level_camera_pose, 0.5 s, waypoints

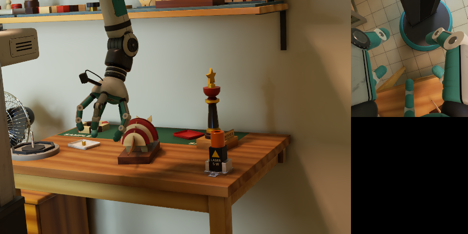R -222 352 1554, -26 87 -41, 13 46 88, 97, tips 0 -62 147, 52 -17 147, 32 44 147, -32 44 147, -52 -17 147. Base. Camera 510, -1 20 98, 100 6 0
R444588638474587459513546588097t500500500i500500500m500500500r500500500l500500500 B500500500

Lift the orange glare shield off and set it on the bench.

R456584652491599493591511539077t500514500i491503500m495493500r505493500l509503500
